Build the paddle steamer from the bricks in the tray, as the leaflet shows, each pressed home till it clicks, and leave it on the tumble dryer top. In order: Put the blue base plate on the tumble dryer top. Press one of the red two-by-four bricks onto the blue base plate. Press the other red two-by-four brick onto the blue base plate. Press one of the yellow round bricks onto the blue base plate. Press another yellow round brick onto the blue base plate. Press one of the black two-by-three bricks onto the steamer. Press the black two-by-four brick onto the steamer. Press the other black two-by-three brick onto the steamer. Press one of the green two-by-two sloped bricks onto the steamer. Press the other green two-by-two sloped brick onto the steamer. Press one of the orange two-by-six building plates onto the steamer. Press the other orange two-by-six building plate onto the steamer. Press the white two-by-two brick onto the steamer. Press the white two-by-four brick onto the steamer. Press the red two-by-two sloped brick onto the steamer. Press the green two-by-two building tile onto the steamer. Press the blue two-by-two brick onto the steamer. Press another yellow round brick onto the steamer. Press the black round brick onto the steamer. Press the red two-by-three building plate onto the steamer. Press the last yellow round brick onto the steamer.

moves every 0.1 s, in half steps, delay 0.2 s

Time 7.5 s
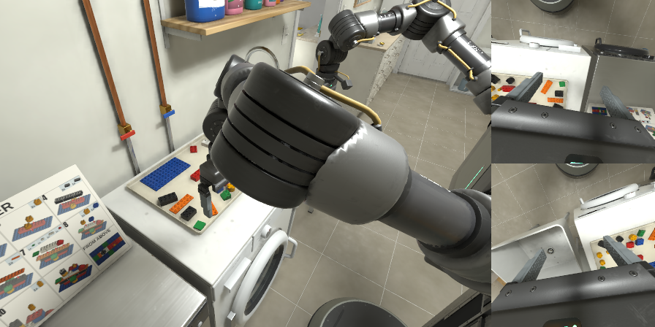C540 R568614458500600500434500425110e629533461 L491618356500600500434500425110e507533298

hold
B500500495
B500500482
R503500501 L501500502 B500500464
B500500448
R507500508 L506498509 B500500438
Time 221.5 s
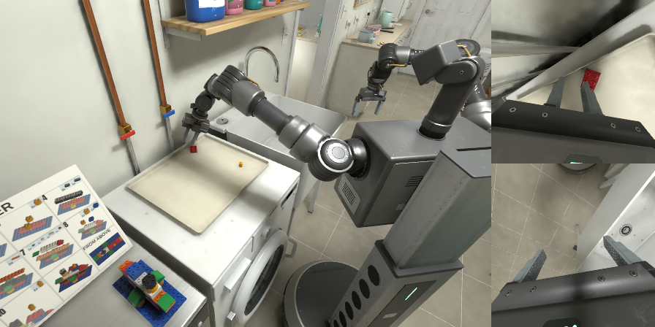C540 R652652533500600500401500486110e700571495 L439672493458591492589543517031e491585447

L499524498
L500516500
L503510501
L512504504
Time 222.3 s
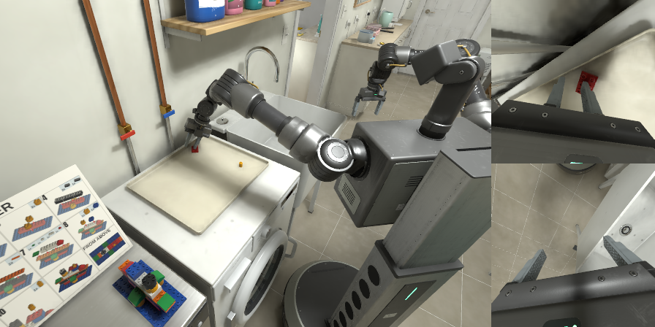C540 R652652533500600500401500486110e700571495 L442679494458591492589542518031e491588448

L504468500500500496500
L507470497504500479500
L517486495508500460500
L520500496509500453500
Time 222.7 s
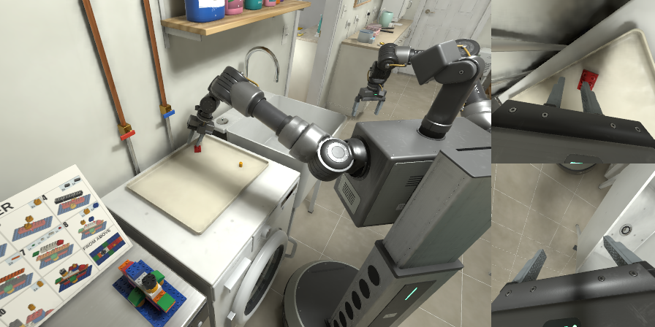C540 R652652533500600500401500486110e700571495 L445675494461592492590540518031e491585447

L518508497508500456500
L516508498507500465500
L513504499507500474500
L508500499
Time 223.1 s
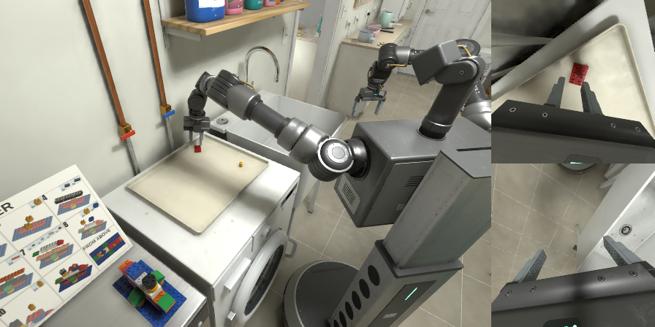C540 R652652533500600500401500486110e700571495 L449675494491600498598509519031e487587443

hold
hold
L500500500500500500500
hold
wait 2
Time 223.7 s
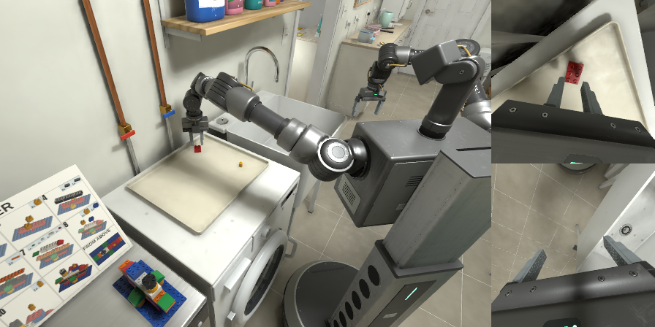C540 R652652533500600500401500486110e700571495 L450675494500600500598500519031e486588443

hold
L499518498500502500500
L499536498
L499536498
L498526501
L500512500
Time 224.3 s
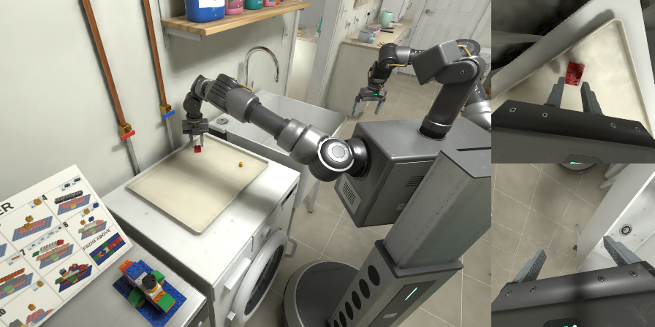C540 R652652533500600500401500486110e700571495 L450679493500600500598500518031e486590443

hold
hold
L500500500500500500468
hold
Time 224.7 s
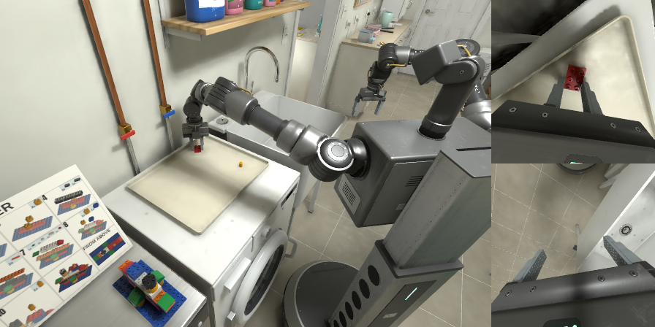C540 R652652533500600500401500486110e700571495 L450682493500600500598500519031e485592443

hold
L500500500
hold
hold
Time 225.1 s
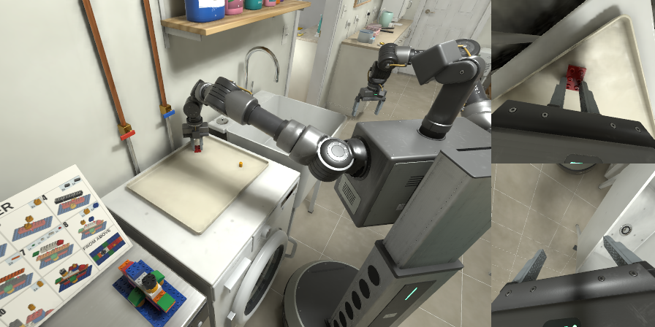C540 R652652533500600500401500486110e700571495 L450682493500600500598500519024e485592443

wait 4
L501500502
hold
hold
hold
L500466500
L501434493500496500500
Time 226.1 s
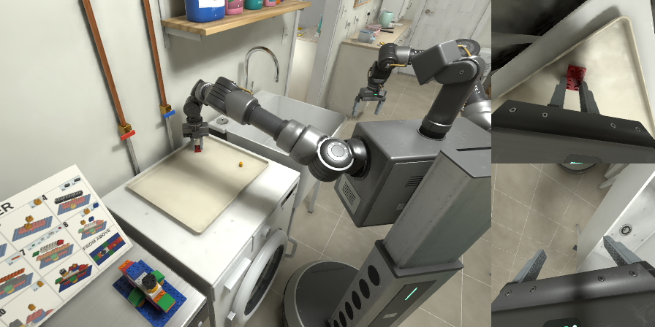C540 R652652533500600500401500486110e700571495 L450682494500600500598500519024e486592443

L512428454500470500500
L520448410500440500500
L523466381500422500500e451466362
L520478373499416498500e462474362
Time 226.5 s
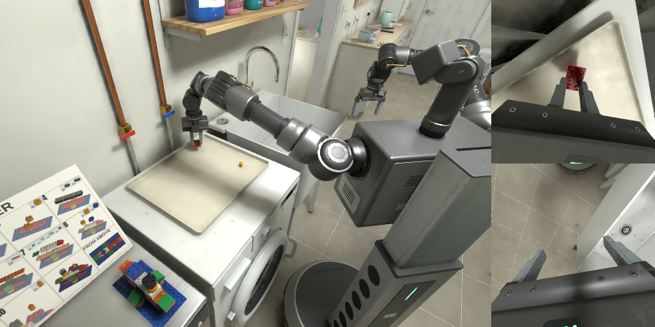C540 R652652533500600500401500486110e699571495 L451672490500600500596500527024e484585438

L519484376499414498500e473482369
L519484380497416499500e482496374
L515484386497422499500e486510385
L509486393497426499500e495506396
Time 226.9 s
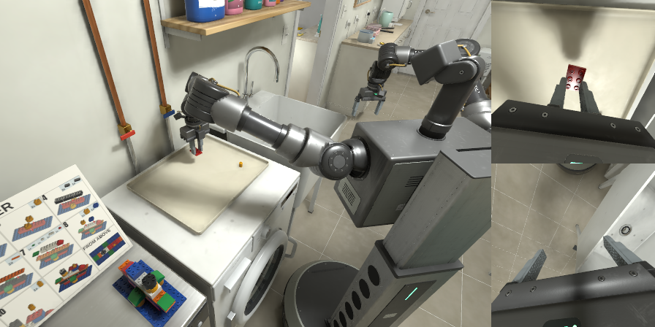C540 R651652533500600500401500486110e699571495 L454666465499600501565499576024e475580409

L505486395499426498500e511480405
L503486389497422499500e529450406
L502482383497418499500e544430411
L499480375497414499500e549440407
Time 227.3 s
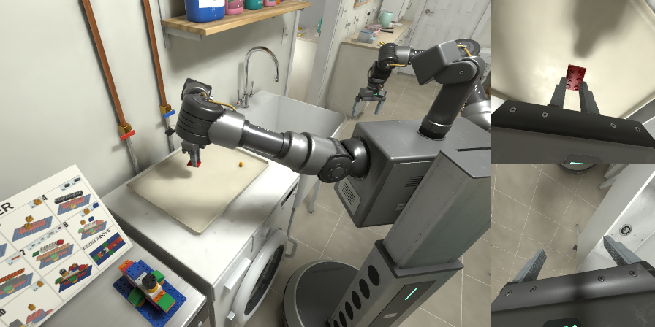C540 R652652533500600500401500486110e700571495 L457664446500600501523499597024e474580385

L495480375500414500500e547464403
L487482376500414500500
L483482377499414498500
L482480380499414498500
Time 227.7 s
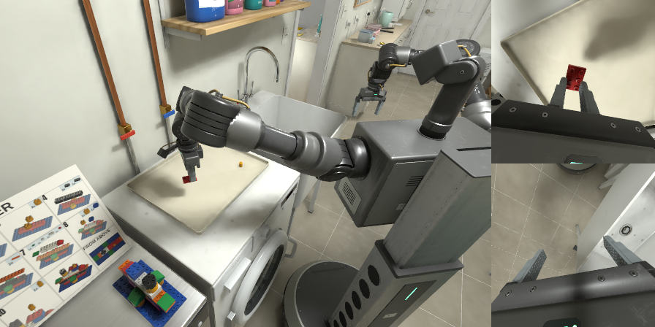C540 R652652533500600500401500486110e700571495 L456659418500600500456499590024e484569365

L479480379498414501500
L476480380498414501500
L472482382500414500500
L466482382500416500500
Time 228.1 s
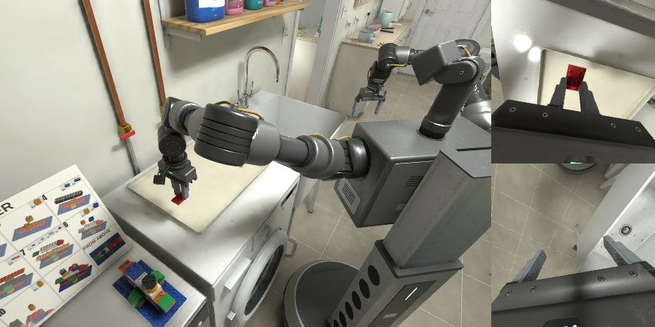C540 R652652533500600500401500486110e699571495 L453656395500600501416500554024e493567349

L463484381497416499500
L460486385497416499500e512494491
L456490386498416501500e504498499
L455494387498418501500e490512502
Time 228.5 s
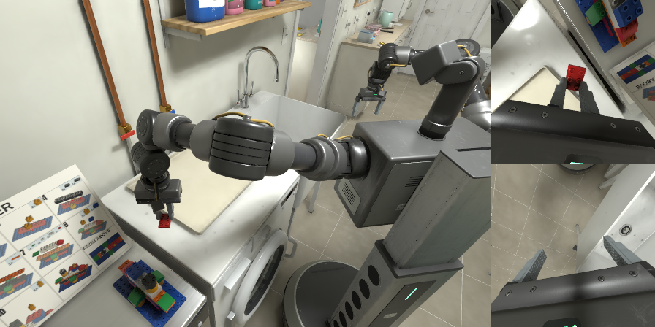C540 R652652533500600500401500486110e700571495 L445652367500600501401500486024e499567340

L455502399500426500500e480516510
L461512419498440501500e476518514
L470522441498456501500e478526509
L485532469498476501500
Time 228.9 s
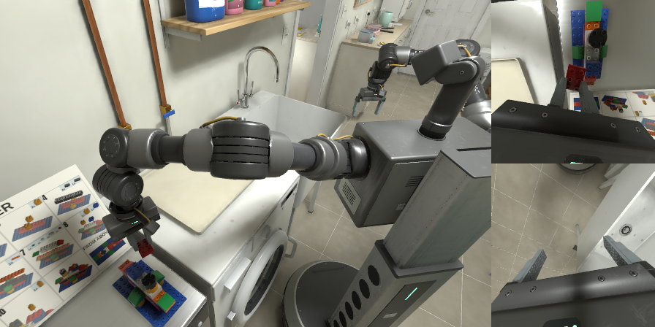C540 R652652533500600500401500486110e700571495 L436651344501600501426501433024e497569340

L495532493
L500520500
L500508500
hold
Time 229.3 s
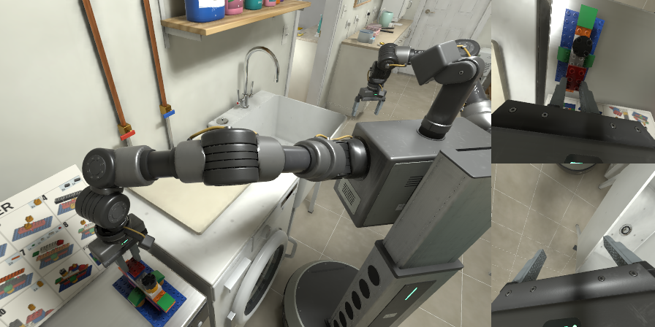C540 R652652533500600500401500486110e700571495 L432657336500600500442500419024e494574341

hold
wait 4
L501502502
L501504502501500502500
L501506502
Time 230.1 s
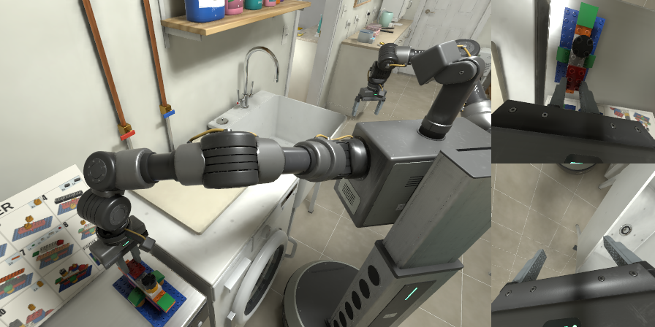C540 R652652533500600500401500486110e699571495 L432658336500600500442500419024e494575340

L502506499
L502508499
L500508500
L500512500
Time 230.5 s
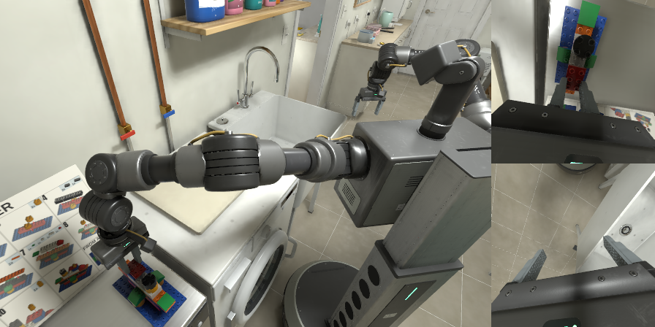C540 R652652533500600500401500486110e699571495 L432659336499600500442500419024e494575339

L500518500
L500522500
L500526500
L500528500
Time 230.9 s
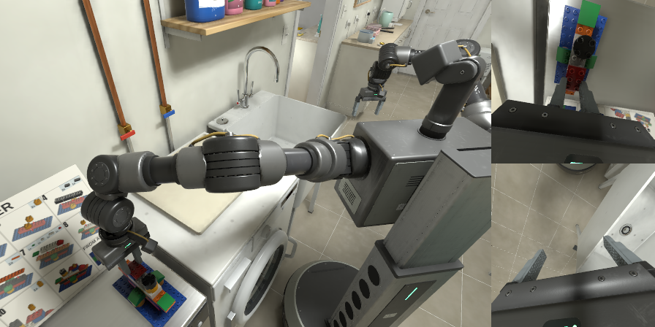C540 R652652533500600500401500486110e700571495 L432660336499600500442499419024e494576339

hold
hold
L500514500
L501502502
L501494502
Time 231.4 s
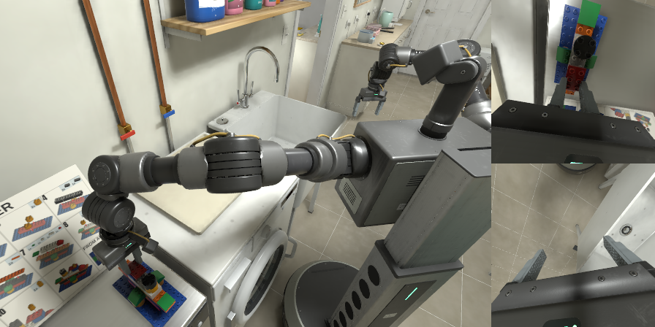C540 R652652533499600500401499486110e700571495 L432660336498600500442499419024e494576338

L501490502
L503488501
hold
hold
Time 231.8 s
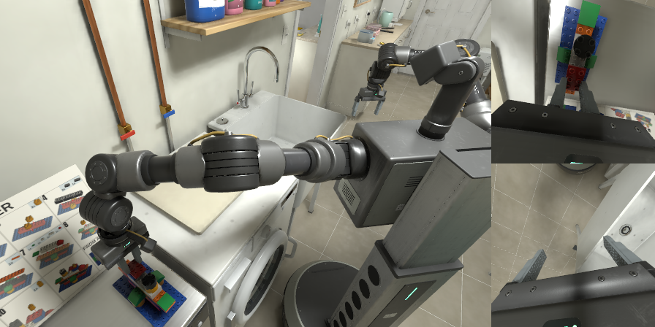C540 R652652533500600500401500486110e699571495 L432659336499600500442500419024e495575339

hold
hold
hold
hold
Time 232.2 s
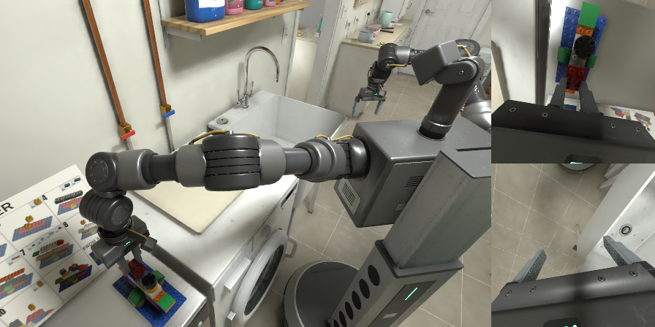C540 R652652533500600500401500486110e699571495 L432658336499600500442500419024e495575339

hold
hold
L499504498
L499506496502498499500
hold
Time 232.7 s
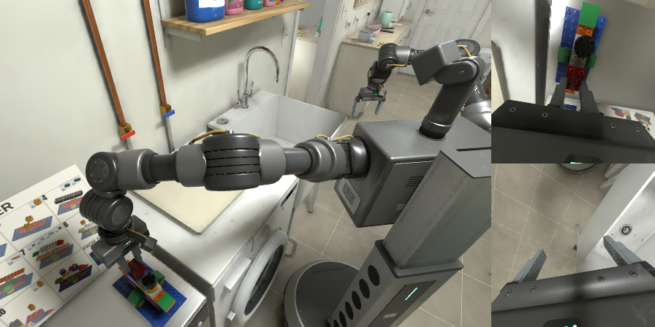C540 R652652533500600500401500486110e700571495 L432658336499600500442500419024e495575339

L499504498
L500506500
L500506500
hold
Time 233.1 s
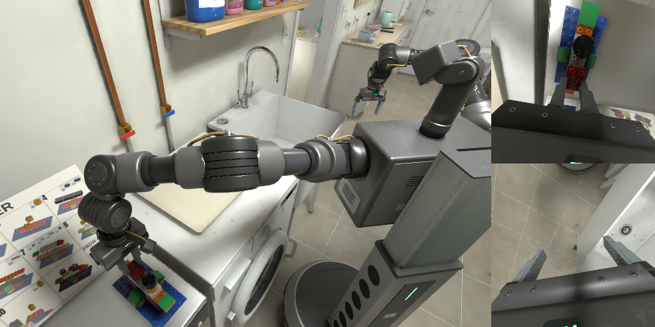C540 R652652533500600500401500486110e700571495 L432659336500600501442501418024e494576339

L501500497
L504500499
L503500501
L501500504
L499500503
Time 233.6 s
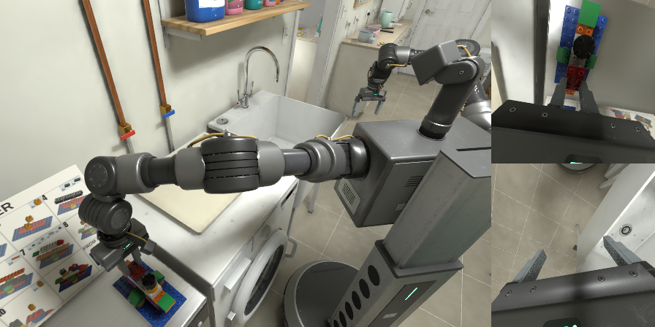C540 R652652533500600500401500486110e700571495 L432660336500600501442501418024e494576339

L498502501
L499504498
L499510498
L500516500
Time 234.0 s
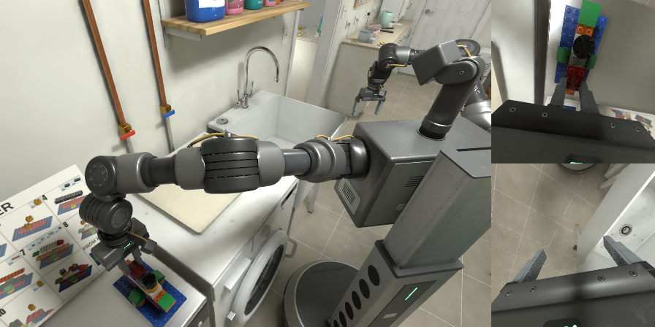C540 R652652533500600500401500486110e699571495 L432660336500600501442501418024e494576339

L500520500
L500522500
L500520500
hold
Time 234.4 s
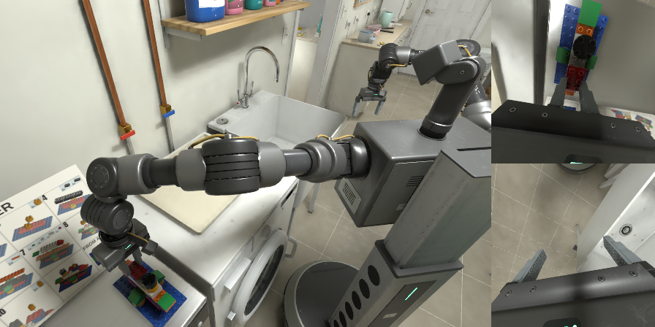C540 R652652533500600500401500486110e700571495 L432661336499600501442500418024e494577338

hold
L500510500
L501502502501502497510
L501500502501502497508
hold
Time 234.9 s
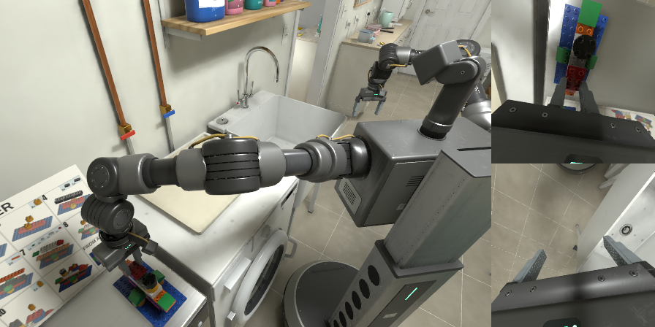C540 R652652533500600500401500486110e700571495 L432661336499600501442500418024e494577339

L500500500500500500500
L500494500
L500466500
L504440509500502500500
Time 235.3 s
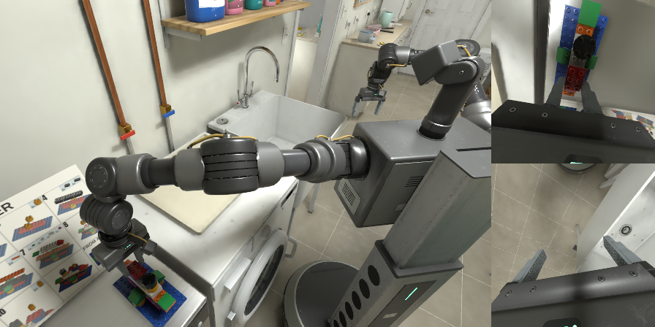C540 R652652533500600500401500486110e699571495 L432661336500600501442501419032e494577339

L518450551500514500500
L532478597500528500500
L540500620500536500500
L542510625500538500491
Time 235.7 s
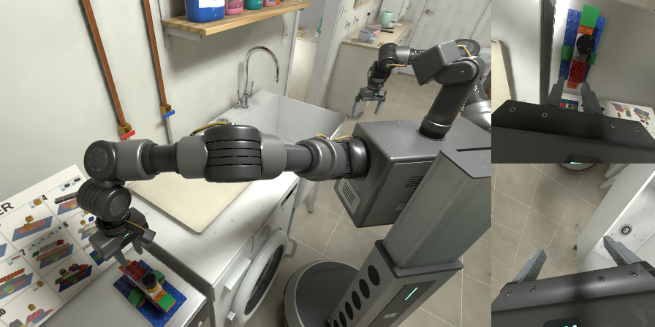C540 R652652533500600500401500486110e699571495 L433652340500600501439501421032e496571341

L544516627500540500500
L546520626502538499500
L550522624502538499500
L551522622500538500500
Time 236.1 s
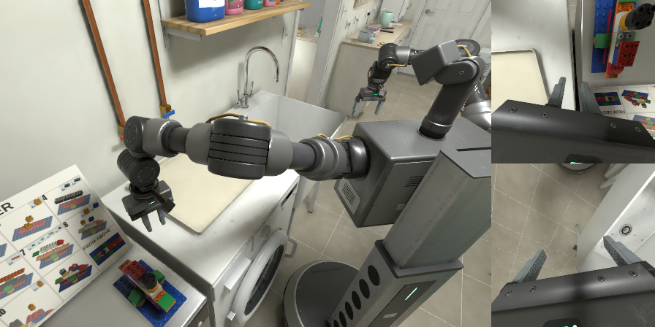C540 R652652533500600500401500486110e699571495 L442653366500600500420500440023e498568341

L553522621500538500500
L555522620502538499500
L558522619502538499500
L560522616502538499500
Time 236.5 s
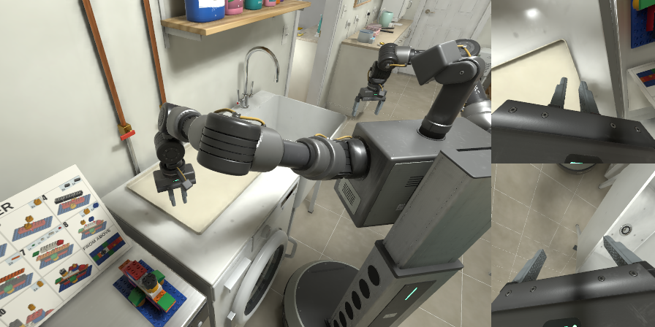C540 R652652533500600500401500486110e700571495 L453658392499600500406499465023e492569347

L563520615501538497500e463502580
L565520614499538498500e465496590
L567522613500538500500
L568522611502538499500
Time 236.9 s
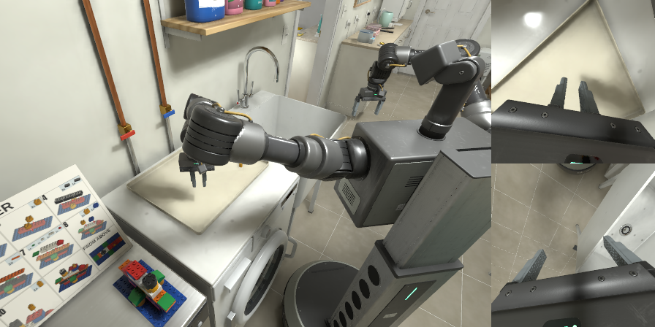C540 R652652533500600500401500486110e699571495 L464662413499600500401499489023e484572361

L564520601502534499500
L561518592502532499500e482516600
L559516588500530500500e499488604
L564514591500532500500e513470613
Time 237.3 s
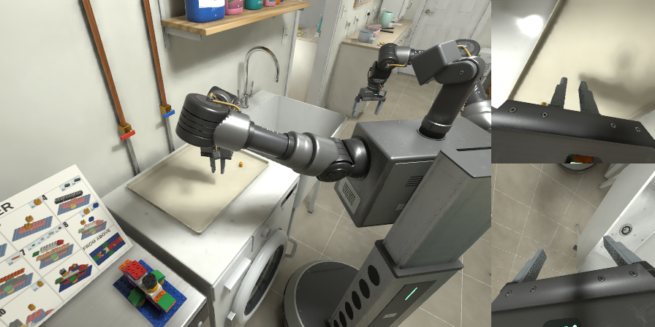C540 R652652533500600500401500486110e700571495 L480667439500600500402500519023e476577381

L564514589502530499500e522468610
L557514578502526499500
L545518559502522499500
L528522538502514499500
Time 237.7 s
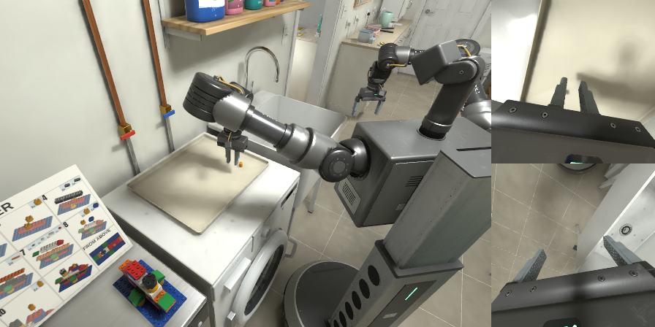C540 R652652533500600500401500486110e699571495 L493670457500600499409500540023e478573405

L515520520502508499500
L506510509
L501502502
hold
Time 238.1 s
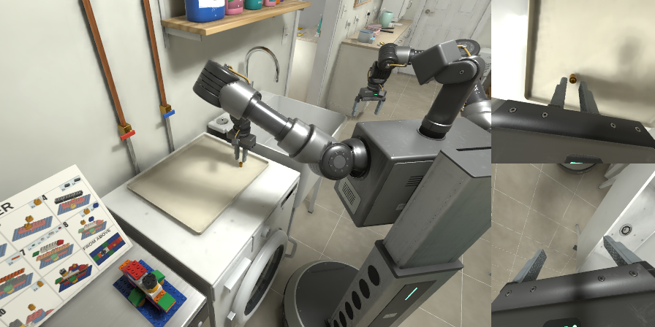C540 R652652533500600500401500486110e700571495 L500675466500600499414500551023e482571418

hold
L498518501
L498536501
L498538501
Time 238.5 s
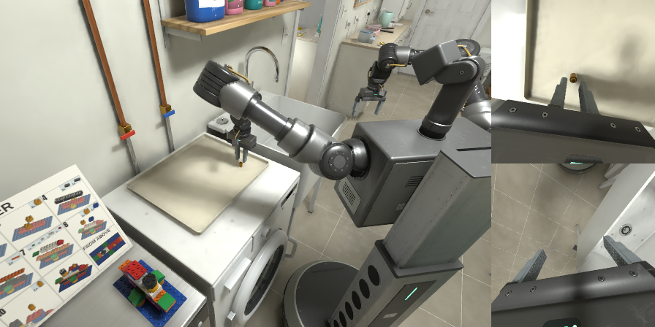C540 R652652533500600500401500486110e700571495 L501675466500600500414500551023e482571418

L500526500
L502512499
hold
hold
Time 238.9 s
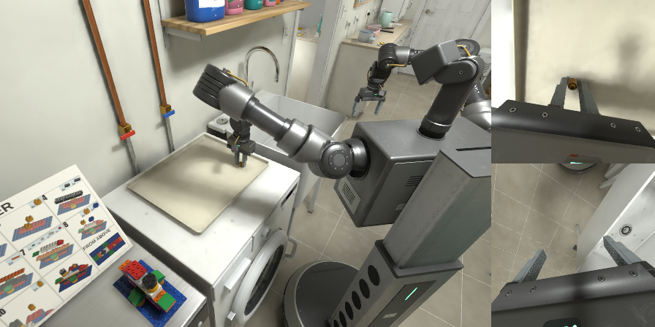C540 R652652533500600500401500486110e700571495 L500682467500600500414500551023e481575421

L500500500500500500476
hold
hold
hold
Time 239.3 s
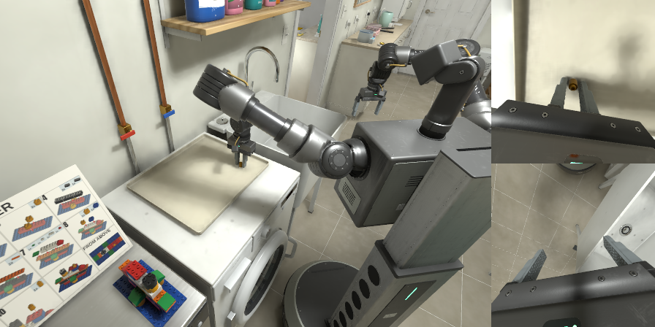C540 R652652533500600500401500486110e700571495 L500682467500600500414500551023e481575421

hold
hold
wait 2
L500464500
L497432493
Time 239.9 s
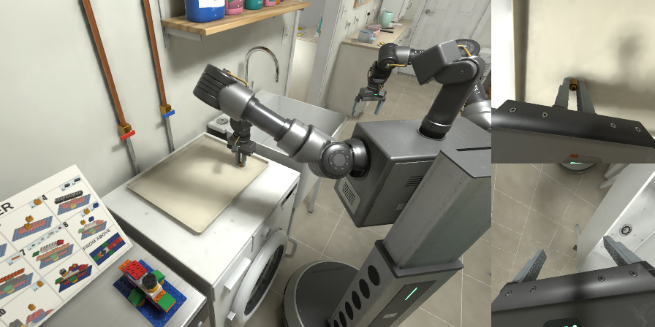C540 R652652533500600500401500486110e700571495 L500682467500600500414500551014e481575421

L478430457
L458448418
R499498498 L446466399499502498500
L446480399e484520379
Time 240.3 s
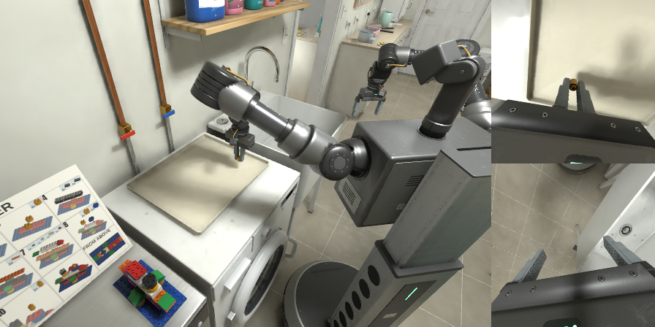C540 R652652533500600500401500486110e699571495 L497671461500600500414500551014e481571413

R500500500 L449484400498502501500e511482392
L449482395e530460393
L445478389498502501500e538462392
L442478383498502501500
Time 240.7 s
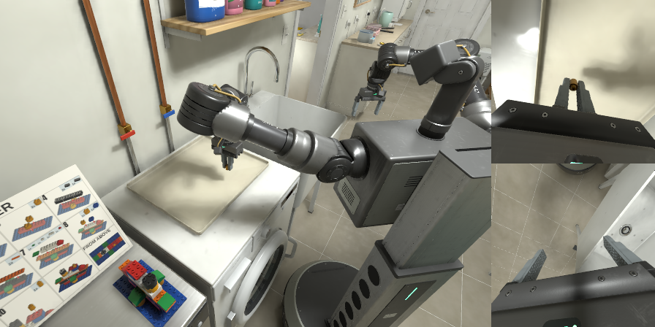C540 R651652533500600500401500486110e700571495 L486666440501600501415500552014e477573387

L436478379498502501500
L436480379498502501500e548482405
L438478383498502501500
L440476382498502501500
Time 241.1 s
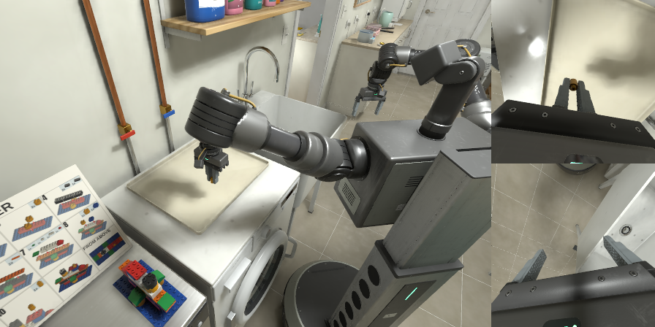C540 R652652533500600500401500486110e700571495 L473662416501600501416500554014e486566364

L440476382498502501500
L438478383
L437478381499502503500
L439478385499504503500
